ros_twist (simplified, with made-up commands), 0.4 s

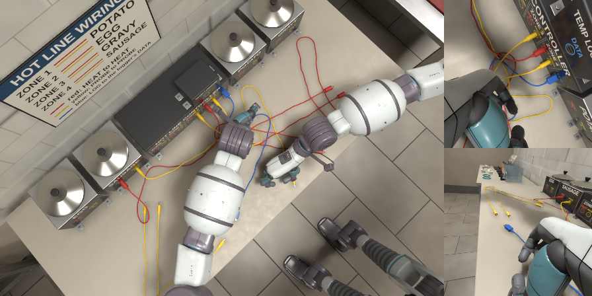R 483 -11 46, -30 27 -92, 56 82 6, 12, tips 24 35 133, 26 81 135, 9 54 93. L 711 -119 135, 8 -89 -45, -12 -45 88, 12, tips 24 -36 133, 26 -81 135, 8 -55 93. Base. Camera 552 174 1260, 13 -12 -98, -73 -68 -2

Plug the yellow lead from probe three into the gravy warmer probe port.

right_twist: {linear: {x: 0.000, y: 0.000, z: 0.000}, angular: {x: 0.00, y: 0.00, z: 0.00}}
right_gripper: {position: 0.012}
right_thumb: {thumb_x: 0.000, thumb_y: 0.000, thumb_z: 0.000}
right_index: {index_x: 0.000, index_y: 0.000, index_z: 0.000}
right_middle: {middle_x: 0.000, middle_y: 0.000, middle_z: 0.000}
left_twist: {linear: {x: 0.000, y: 0.000, z: 0.000}, angular: {x: 0.00, y: 0.00, z: 0.00}}
left_gripper: {position: 0.012}
left_thumb: {thumb_x: 0.000, thumb_y: 0.000, thumb_z: 0.000}
left_index: {index_x: 0.000, index_y: 0.000, index_z: 0.000}
left_middle: {middle_x: 0.000, middle_y: 0.000, middle_z: 0.000}
cmd_vel: {linear: {x: -0.008, y: -0.131}, angular: {z: 0.001}}
